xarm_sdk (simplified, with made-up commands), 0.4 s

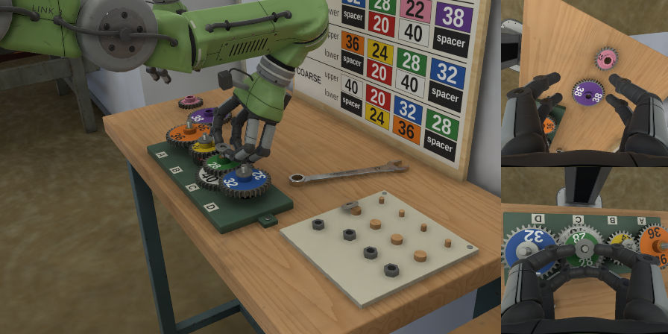R 429 -110 55, -49 19 -85, 3 98 20, 22, tips 19 -18 130, 18 20 131, -18 5 130, -18 -6 130. L 477 242 106, 0 0 -100, 93 36 0, 72, tips 18 44 146, 18 -44 146, -18 -44 146, -18 44 146. Base. Camera 92 -864 466, 39 79 -47, 88 -47 -7
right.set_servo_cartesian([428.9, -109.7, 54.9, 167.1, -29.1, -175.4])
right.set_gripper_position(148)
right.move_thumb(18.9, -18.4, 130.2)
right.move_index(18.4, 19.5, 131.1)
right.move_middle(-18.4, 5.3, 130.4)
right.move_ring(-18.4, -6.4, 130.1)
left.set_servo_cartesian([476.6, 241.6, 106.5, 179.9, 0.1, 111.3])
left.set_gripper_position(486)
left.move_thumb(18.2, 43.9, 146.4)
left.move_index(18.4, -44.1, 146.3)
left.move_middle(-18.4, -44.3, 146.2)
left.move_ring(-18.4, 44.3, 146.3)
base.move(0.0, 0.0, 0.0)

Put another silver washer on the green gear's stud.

right.set_servo_cartesian([428.8, -109.0, 51.8, 167.1, -29.2, -175.4])
right.set_gripper_position(49)
right.move_thumb(18.8, -15.2, 128.8)
right.move_index(19.4, 14.0, 129.1)
right.move_middle(-18.4, -0.1, 127.3)
right.move_ring(-18.4, -1.0, 127.2)
left.set_servo_cartesian([476.8, 241.3, 106.5, 179.9, 0.1, 111.3])
left.set_gripper_position(488)
left.move_thumb(18.2, 44.0, 146.5)
left.move_index(18.4, -45.0, 146.2)
left.move_middle(-18.4, -45.2, 146.2)
left.move_ring(-18.4, 44.2, 146.3)
base.move(-0.1, 0.0, 0.0)
